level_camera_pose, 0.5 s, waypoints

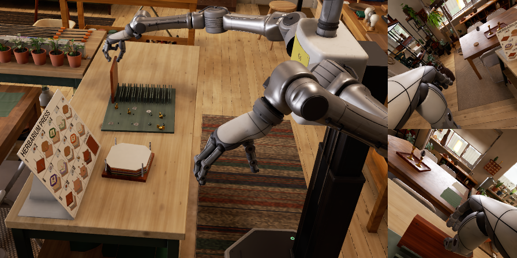R -327 903 1923, -13 99 0, -99 -13 -2, 22, tips 15 32 134, 25 70 135, 7 70 135, -11 43 71. L 104 593 744, 0 100 0, 97 0 26, 104, tips 9 10 133, 25 -112 135, 6 -113 135, -11 -113 131. Base. Camera 1107, 3 55 83, 100 -6 0
R418726731487599500401487498022t500500500i500500500m500500500r500500500 L526648436500600500597500526104t500500500i500500500m500500500r500500500 B500500500

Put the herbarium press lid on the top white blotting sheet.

R418734731488599499401488498022
